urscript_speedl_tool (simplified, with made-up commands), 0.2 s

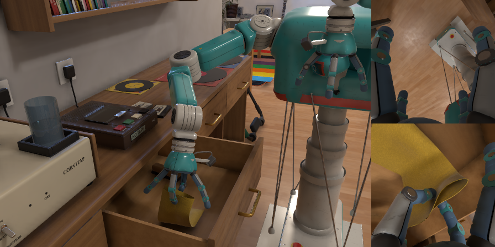R -40 527 680, -15 91 -39, -35 -42 -84, 0, tips 0 -3 120, 84 0 117, 0 11 121, -89 0 115. L 343 251 754, 0 100 0, -92 0 40, 126, tips 0 73 123, 73 0 123, 0 -73 123, -73 0 123. Camera 623, -1 42 91, 100 3 0

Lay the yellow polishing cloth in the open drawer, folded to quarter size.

right: speedl(in_tool([-0.011, -0.102, 0.005, -0.27, 0.02, -0.08]), a=5)
right: rq_move(255)
right: set_thumb([0.000, 0.000, 0.000])
right: set_index([0.000, 0.000, 0.000])
right: set_middle([0.000, 0.000, 0.000])
right: set_ring([0.000, 0.000, 0.000])
left: speedl(in_tool([0.000, 0.000, 0.000, 0.00, 0.00, 0.00]), a=5)
left: rq_move(0)
left: set_thumb([0.000, 0.000, 0.000])
left: set_index([0.000, 0.000, 0.000])
left: set_middle([0.000, 0.000, 0.000])
left: set_ring([0.000, 0.000, 0.000])
